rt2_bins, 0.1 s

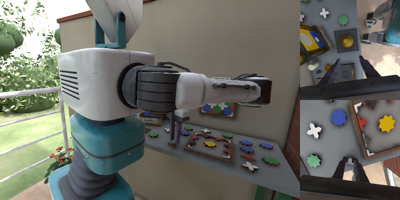R 376 -60 36, 0 0 -100, -17 -99 0, 28. L 298 267 190, 0 0 -100, -95 -30 0, 70. Base. Camera -179 -454 390, 67 71 -22, 73 -69 2

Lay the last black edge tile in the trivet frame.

0 128 128 124 128 129 128 254 128 128 128 128 128 128 116 128 128 128
